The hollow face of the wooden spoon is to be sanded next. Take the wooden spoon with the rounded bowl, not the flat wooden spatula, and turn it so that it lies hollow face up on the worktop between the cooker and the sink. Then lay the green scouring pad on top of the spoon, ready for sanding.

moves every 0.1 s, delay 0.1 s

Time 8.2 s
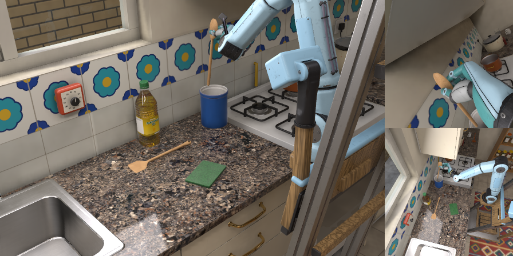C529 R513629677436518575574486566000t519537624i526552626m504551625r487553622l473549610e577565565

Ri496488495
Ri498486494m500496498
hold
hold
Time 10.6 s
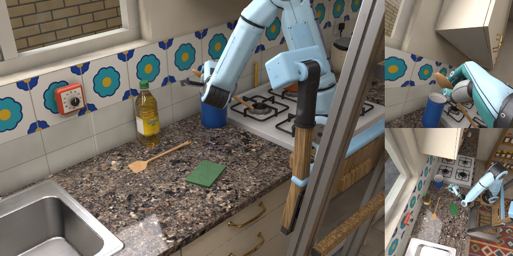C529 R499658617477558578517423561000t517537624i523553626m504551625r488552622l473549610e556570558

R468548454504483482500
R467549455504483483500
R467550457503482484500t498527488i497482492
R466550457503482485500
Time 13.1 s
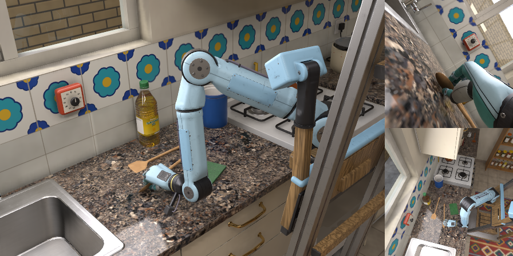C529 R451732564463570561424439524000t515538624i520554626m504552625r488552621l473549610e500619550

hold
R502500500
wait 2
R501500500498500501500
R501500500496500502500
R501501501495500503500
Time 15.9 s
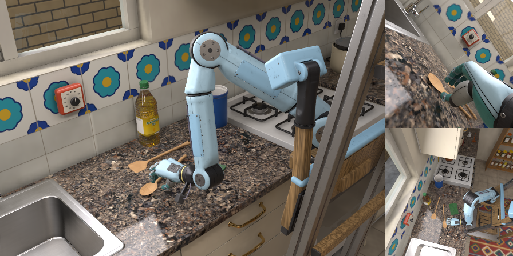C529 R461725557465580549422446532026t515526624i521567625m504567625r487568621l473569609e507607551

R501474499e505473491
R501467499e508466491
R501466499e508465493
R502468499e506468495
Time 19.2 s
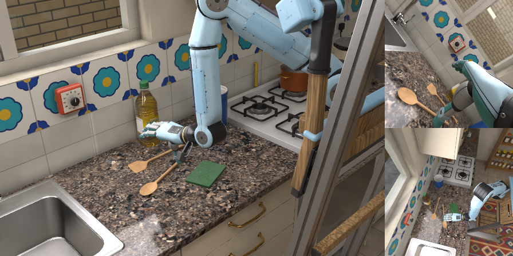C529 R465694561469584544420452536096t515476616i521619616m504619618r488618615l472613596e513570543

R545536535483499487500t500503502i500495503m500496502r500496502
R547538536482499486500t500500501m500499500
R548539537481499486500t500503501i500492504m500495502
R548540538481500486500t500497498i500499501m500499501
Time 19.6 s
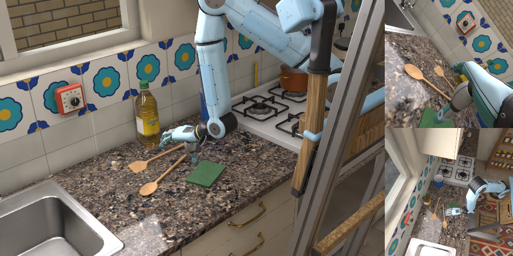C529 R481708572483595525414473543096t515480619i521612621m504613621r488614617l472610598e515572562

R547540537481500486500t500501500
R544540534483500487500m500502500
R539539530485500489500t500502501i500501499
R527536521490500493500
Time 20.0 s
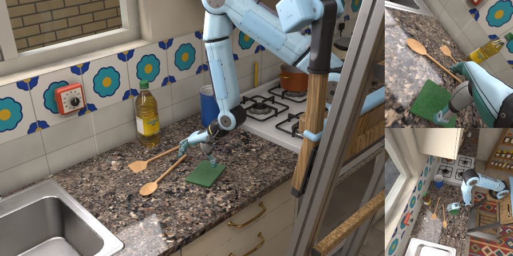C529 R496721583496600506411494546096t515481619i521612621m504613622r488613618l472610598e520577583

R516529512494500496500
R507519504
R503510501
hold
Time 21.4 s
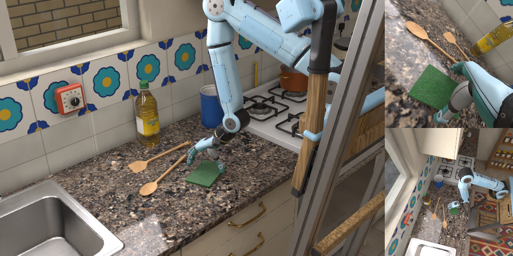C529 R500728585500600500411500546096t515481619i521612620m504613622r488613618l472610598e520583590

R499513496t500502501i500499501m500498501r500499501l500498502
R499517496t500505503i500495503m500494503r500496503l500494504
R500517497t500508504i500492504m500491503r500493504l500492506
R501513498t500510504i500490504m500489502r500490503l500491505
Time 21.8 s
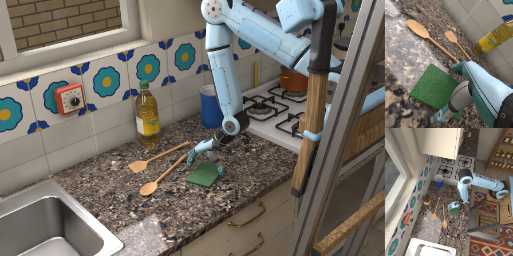C529 R500732584500600500411500546096t515484621i521610622m504609624r488611619l472607600e517588591

Rt500508502i500493502m500496501l500496503
Rt500504502i500499501m500501501r500495500l500498501
Rt500509502i500497501m500499501r500496500l500498501
Rt500513503i500494502m500497501
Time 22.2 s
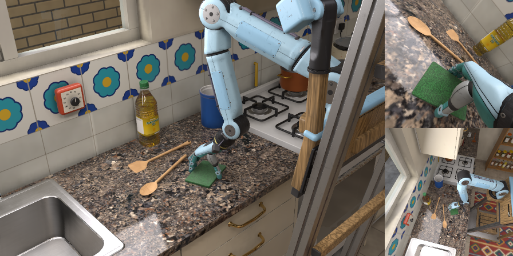C529 R500734584499600501411499546096t515491624i521604625m504603625r488602621l472601604e517590591

hold
Rt500514503i500492502m500493500r500497501l500498501
Ri500492502l500497502
Rr500497501
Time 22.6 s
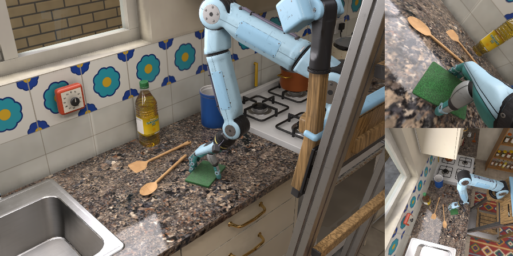C529 R500734584499600501411499546093t515493625i521601626m504602625r488601621l472598605e517590591

hold
hold
R501497499
R501491499
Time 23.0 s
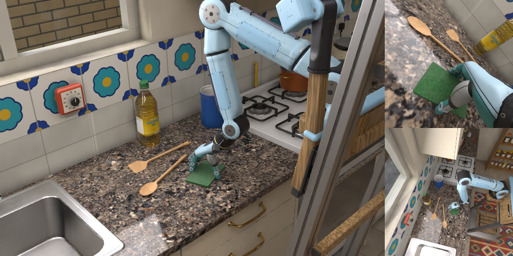C529 R500734584500600500411500546089t515496625i521600626m504600625r488600622l472596607e517590591

R501483499
R501477499
R501477500
R501481499
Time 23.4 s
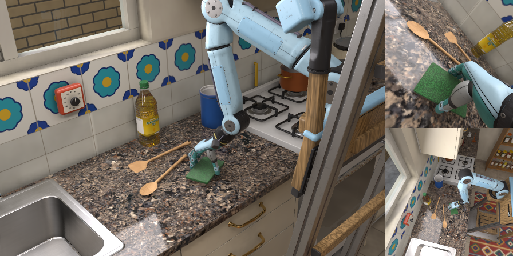C529 R500728584500600500411499546087t515498626i521599626m504599625r488599622l472596607e519585590

R501488499i500494501m500496501
hold
R501498499
hold
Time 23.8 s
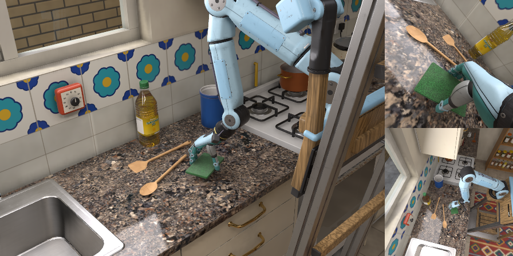C529 R500724584500600500411500546084t515498626i521597626m504598626r488598622l472596607e521579588

hold
hold
R493500496
R484500493
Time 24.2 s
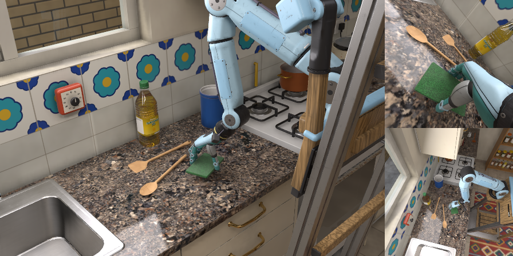C529 R499724584500600500411500546082t515499626i521597627m504597626r488598622l472596607e521579588

R469500487500501500500
R456499483m500497500
R446499478
R440499476500501500500
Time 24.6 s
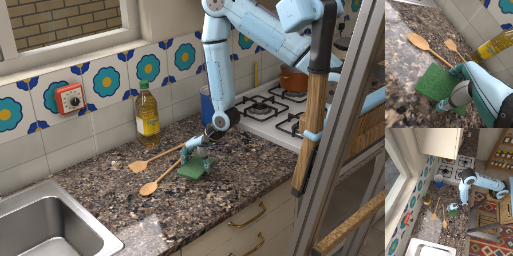C529 R487724580500600500412500547081t515500626i521596627m504597626r488598622l472596607e518578580

R437499474500501500500t500506500
R436499473500502500500
R436498473i500496500
R438500474t500506500i500495500m500497500l501499500
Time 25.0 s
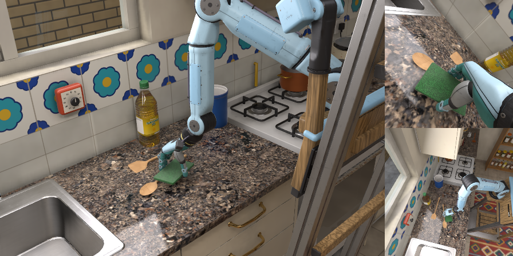C529 R469724574500600500412500548080t515501626i521596627m504596626r488598622l472596607e513578571

R447506478500501501500
R460514483t500504500i500497500r500501500l500498501
R476519489t500502500i500498500m500499500
R488519494t500501500i500499500
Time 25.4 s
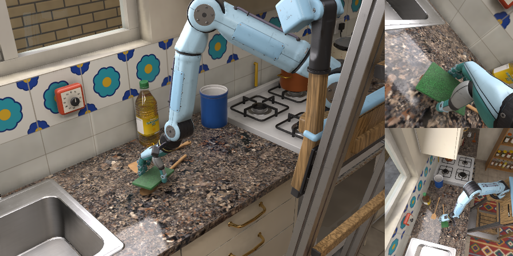C529 R452727568500600500413500549079t515501625i521595626m504595626r488599622l472595607e506584558

R497514498t500499500i500501500m500501500r500502499
Rl500499500
R501503499t500499500
hold
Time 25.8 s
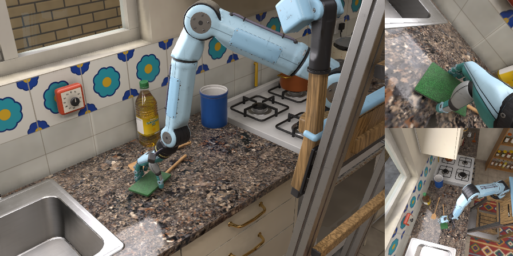C529 R450730567500600500413500549082t515499625i521596626m504596626r488601621l472593608e505587558

Rr500499500
hold
Rt500500499
hold
Rt500501500
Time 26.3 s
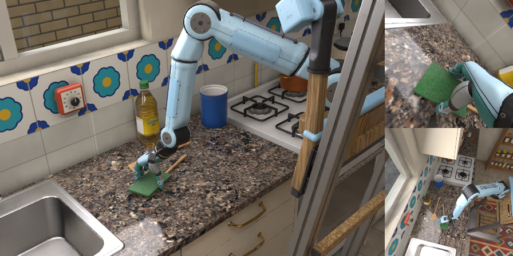C529 R450730567500600500413500549085t515497625i521597626m504597626r488600621l472593608e505587558

hold
R502500500
hold
Ri500499500
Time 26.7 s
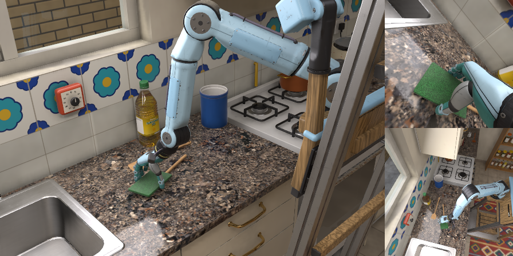C529 R450730567500600500413500549087t515495624i521597626m504597626r488600621l472593608e505587558

hold
hold
R501501500t500501500
Rt500499500i500500501m500500501
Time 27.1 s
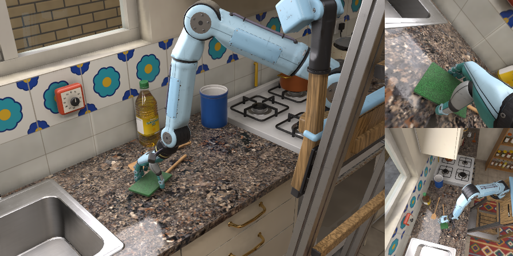C529 R451730567500600500413500549087t515495624i521597626m504597626r488600621l472593608e505587558

Ri500501500m500501500r500501500l500501500
Rt500499500i500501500
Rt500499500i500501499m500502499r500502500l500502500
Rt500499500i500502500m500502500r500502500
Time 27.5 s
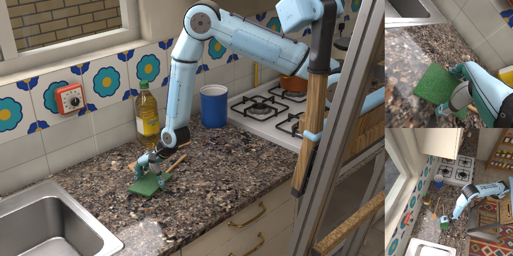C529 R451731568500600500413500549090t515493624i521598626m504599626r488601621l472594607e505587559

Rt500495499i500504500m500505500r500505500l500504498
Rt500493498i500508498m500508499r500508499l500507496
Rt500491497i500510496m500511497r500510497l500510495
Rt500491496i500509495m500509496r500508496l499514492
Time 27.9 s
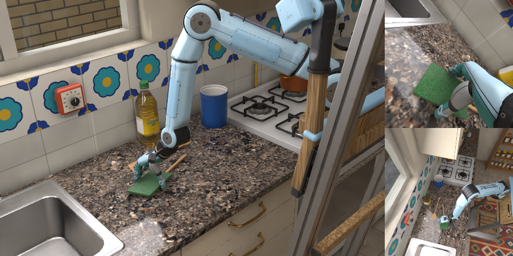C529 R450731568500600500413500549096t515487622i521606624m504607625r488609620l473598606e505587559

Rt500494497l499513492
Rr500502499
Rt501500500l500504497
Rt502500500l500503498
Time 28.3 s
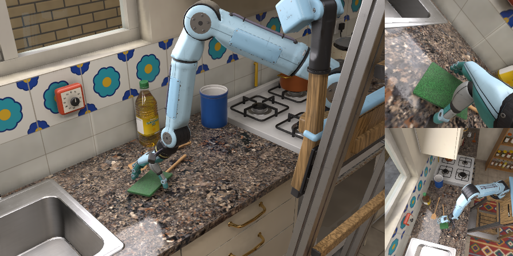C529 R451731568500600500413500549096t515481619i521612620m504612622r488614618l472609599e505587559

Rt501500500
hold
R501495499t499496498i500504498m500504498r500503498l500504497
R501486499
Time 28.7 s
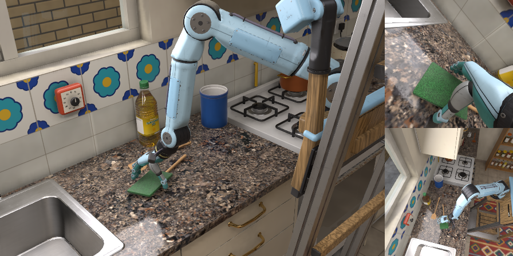C529 R451731568500600500413500549096t516481620i521612620m504613622r488614618l472611598e505587559

R501470499502500502500r500503498
R502454499505500504500
R503441498508500508500e522460484
R504435498512501511500e524458481
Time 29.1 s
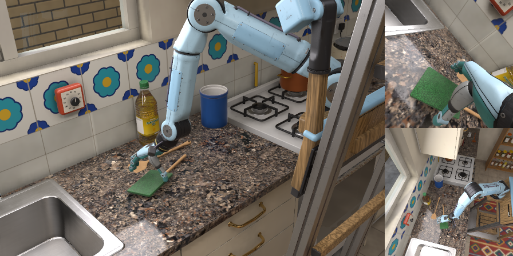C529 R450718568496600504413494549096t515478618i521616618m504616620r487617616l472614595e509577554

R504440497512501512500e522464481
R503452497511500510500e517474484
R502468498508500507500
R502482500
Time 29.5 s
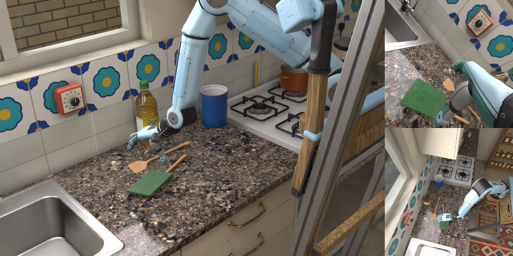C529 R451702567486598515414480548096t515477618i521616618m504616620r488617616l472614595e515568549

hold
hold
R501500499
hold
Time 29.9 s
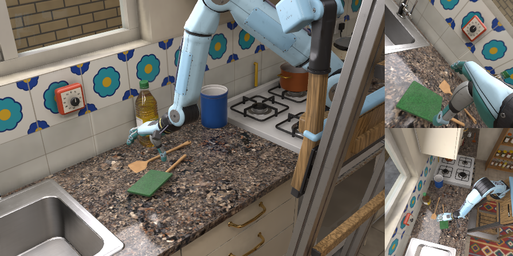C529 R451699568484597518415477547096t515477618i521616618m504616620r488617616l472614595e517565547

hold
hold
hold
hold
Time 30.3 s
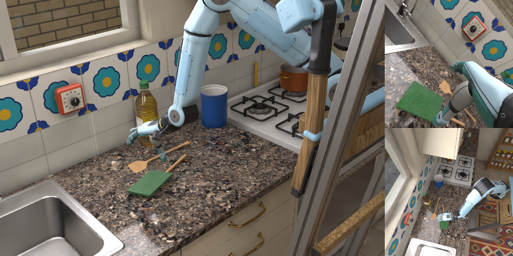C529 R451699568484597518415477547096t515477618i521616618m504616620r488617616l472614595e517565547

hold
hold
hold
hold
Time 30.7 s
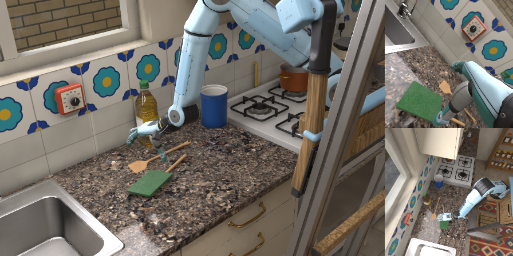C529 R451699568484597518415477547096t515477618i521616618m504616620r488617616l472614595e517565547

done
